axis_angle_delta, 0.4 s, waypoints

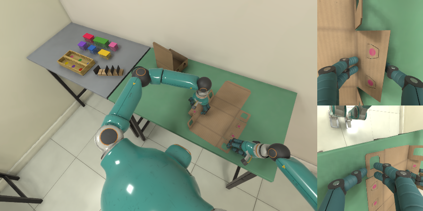R 391 -161 923, 1 58 -82, 1 82 58, 14, tips 0 -15 145, 12 16 147, -12 16 147. L 494 104 920, 0 6 -100, 1 100 6, 53, tips 0 36 146, 12 -34 147, -12 -34 147. Base. Camera 9 -126 1811, 35 41 -84, 62 -77 -13

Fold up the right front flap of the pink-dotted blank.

right position: 0.1 1.5 0.7; rotation: -1.00 0.06 0.06 0.5; gripper: 1.8; thumb: 0.0 -0.4 0.1; index: 0.0 0.0 0.0; middle: 0.0 0.0 0.0
left position: -0.2 -0.1 -1.1; rotation: 0.77 0.60 -0.20 1.0; gripper: 6.3; thumb: 0.0 0.0 0.0; index: 0.0 -1.0 0.1; middle: 0.0 -0.8 0.1
base: 0.0 0.0 0.0
